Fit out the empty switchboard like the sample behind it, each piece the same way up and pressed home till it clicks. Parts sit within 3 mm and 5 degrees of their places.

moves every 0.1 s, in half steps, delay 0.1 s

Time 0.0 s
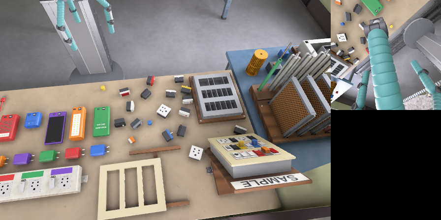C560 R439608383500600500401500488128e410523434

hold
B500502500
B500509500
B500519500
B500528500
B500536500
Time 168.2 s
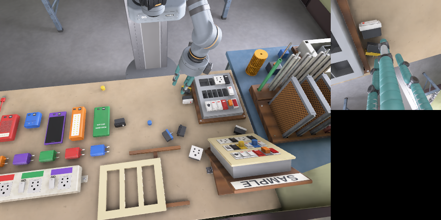C560 R516683389480598506427490432047e509576427

R499526506
R500512502500498500477
R500504500
R500502498500500500500
hold
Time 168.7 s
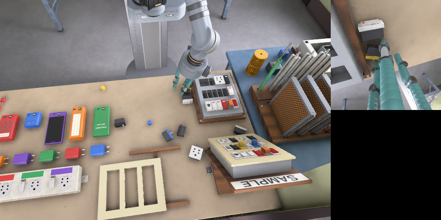C560 R516687390480598506428490432035e510577426

hold
hold
R500468502
R498442501
R484460506500506500500
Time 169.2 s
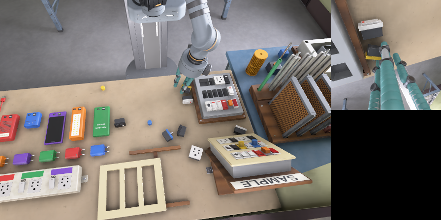C560 R516681390480598506428490432033e508574428

R467498510500510500500
R461524509500512500500
R465530510502512500500
R480526507
R496520501
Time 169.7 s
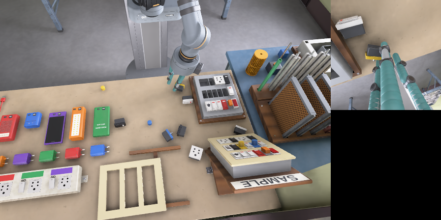C560 R508685393481598509422490439033e504574427

R500514500
R500510500
R500504500498500500500
hold
hold
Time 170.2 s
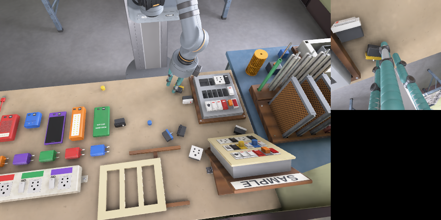C560 R508687393481598508422490439032e504575426

R500500500500500500512
R500498500
hold
hold
hold
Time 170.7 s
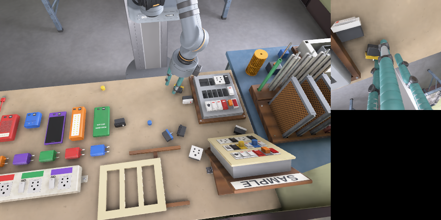C560 R508687393481598508422490439045e504575426

hold
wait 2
R500476500
R502454500500498500522
R509460504497486495500
R518480509494468490500
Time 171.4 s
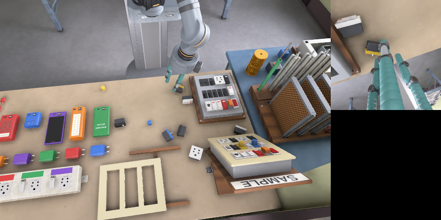C560 R509680393482598506424490435050e503571431

R525490515491452487500
R531492518487442484500e490468549
R527494515487448486500
R522498512490460491500
R511502505495480497500
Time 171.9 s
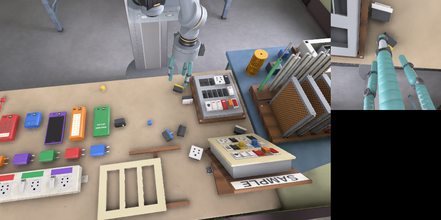C560 R516678397494599490459488410067e500564441

R504502501499494498500
hold
hold
R500514500
R500530500
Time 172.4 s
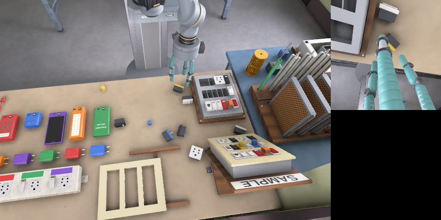C560 R516680397496599489461488409067e500564441

R500538500
R500534500
R500522500
R500512500500500500477
hold
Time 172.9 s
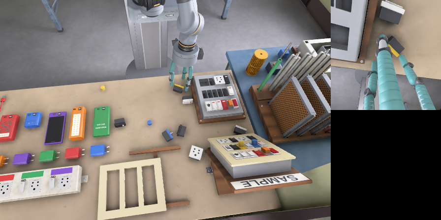C560 R516687397495599489461488409066e503567437

R500502500
hold
hold
hold
hold
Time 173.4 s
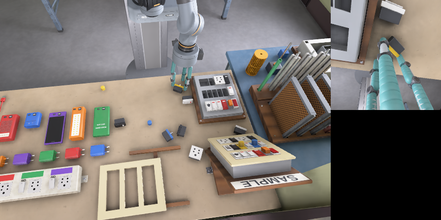C560 R516687397495599489461488409052e503567437

hold
hold
hold
hold
R500502500
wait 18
R500488500
R502476500500502498500
R514468495503510486500
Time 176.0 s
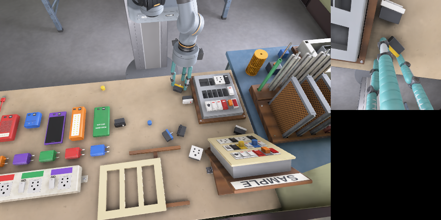C560 R516686397495599489461488409052e502566438

R526468488507520471500
R540468481512532453500
R549466475517538440500
R555460470522540435500
R557456471527540433500
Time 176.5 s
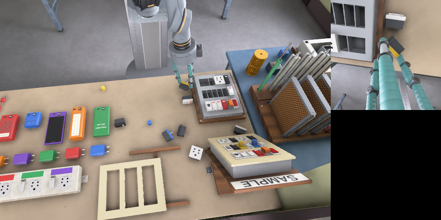C560 R526677393529596496439515422052e487566435

R557454471532538436500
R555456468536534437500
R553472468542532438500
R551490469546528439500
R551500469550524440500
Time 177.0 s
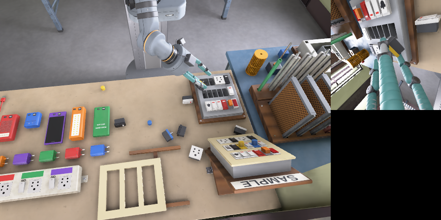C560 R540668385576565507444571458052e477580417

R547502470549520444500
R539506475544514455500
R529508482535510466500
R515506491519506480500
hold
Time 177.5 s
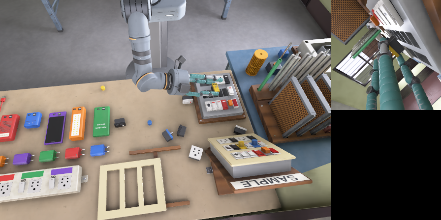C560 R551669379596524513476597497052e476603403

hold
hold
hold
hold
hold
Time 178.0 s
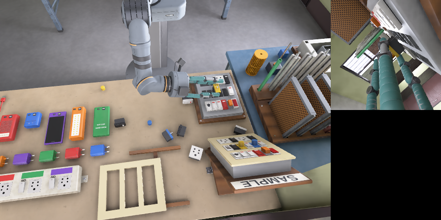C560 R551669379597523512477597497052e476603403

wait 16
R502504500
R502508500500500498500
R500510500
R498510500
R498510501
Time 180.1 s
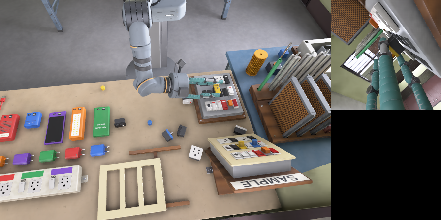C560 R551671379597522512478598497052e476606402

R500510500
R502510500
R502510500
R502510500
R502510500
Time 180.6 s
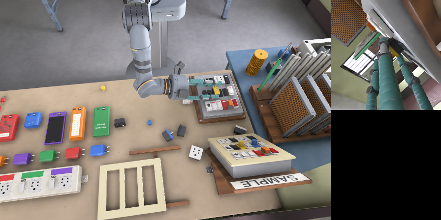C560 R551674379597522512478598497052e476608401

R502508500
hold
R502500500
hold
hold
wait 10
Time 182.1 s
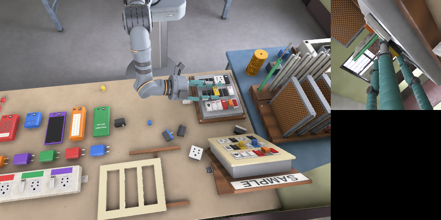C560 R551675379597522512478597497052e476608401

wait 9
R502500500500500500510
R502502500500500500507
hold
hold
hold
R498500500
hold
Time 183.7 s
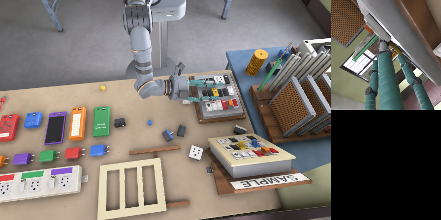C560 R551675379597522512478597497059e477608401

hold
hold
R500484500
R498468500501500502491
R490476500506502516500
R480494497515506532500
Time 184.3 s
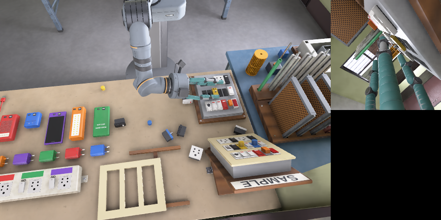C560 R550671379596527512473596500055e476602403

R472504497524512551500
R462506497529518567500
R458508496527524573500
R454510493525530572500
R454514493521534573500
